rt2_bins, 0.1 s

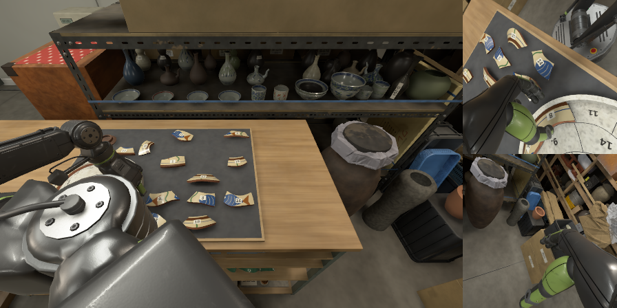R 331 -353 363, 0 0 -100, 100 0 0, 96, tips 15 -12 123, 21 106 124, 4 106 125, -13 107 122, -28 104 102. L 80 528 74, -16 34 -92, -49 79 38, 49, tips 15 -15 124, 24 -79 125, 7 -79 126, -10 -40 65, -21 -39 60. Base. Head 46 46. Camera 75 58 592, 49 50 -72, 71 -70 0

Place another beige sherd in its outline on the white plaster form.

0 128 128 128 128 128 128 0 128 128 128 128 128 128 128 128 128 128 128 128 128 128 128 129 126 132 128 128 128 123 128 128 128 128 128 128 127 128 128 128 128 128 128 128 128 128 128 128 128 128
